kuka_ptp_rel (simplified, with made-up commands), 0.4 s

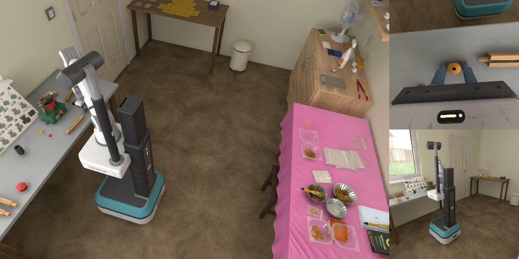R joints 36 40 121 0 19 -35, 415 -257 13, -1 0 -100, 0 100 0, 37. Torso joints 486. Base. Camera -667 831 1441, 12 -63 -77, -96 -27 7

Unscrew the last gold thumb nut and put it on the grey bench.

PTP_REL {A1 -0.22, A2 -4.43, A3 0.51, A4 0.08, A5 3.94, A6 0.89}
